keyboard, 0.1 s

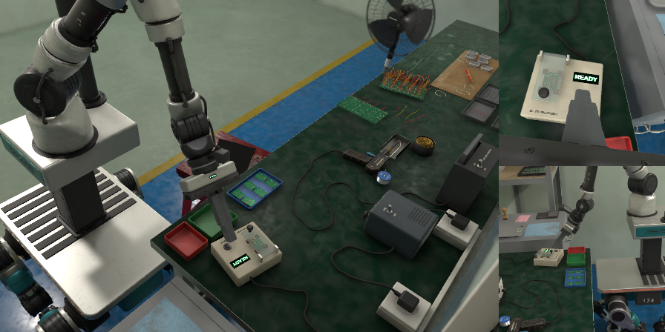R -2 766 608, 37 79 -50, -81 0 -59, 0. Camera 842, 4 67 75, 100 -6 0

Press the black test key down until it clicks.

> s1
